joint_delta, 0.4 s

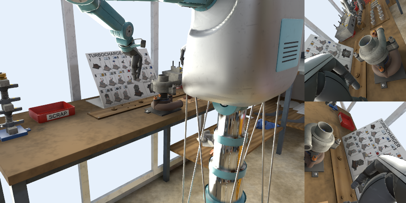R joints 22 52 -27 124 60 -70 -2, 398 -215 203, 0 0 -100, 70 72 0, 17, tips 15 25 124, 16 69 126, 6 44 74. L joints 101 56 -125 123 66 -28 18, 378 158 195, 0 0 -100, -51 86 0, 10, tips 15 -29 125, 15 -65 125, 6 -44 74. Torso joints 454. Base. Camera -438 827 406, 70 -65 -30, -68 -73 0

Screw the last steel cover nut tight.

R500500500499500500500501t500500500i500500500m500500500 L497575523496455462583499t500500500i500500500m500501499 B500500500
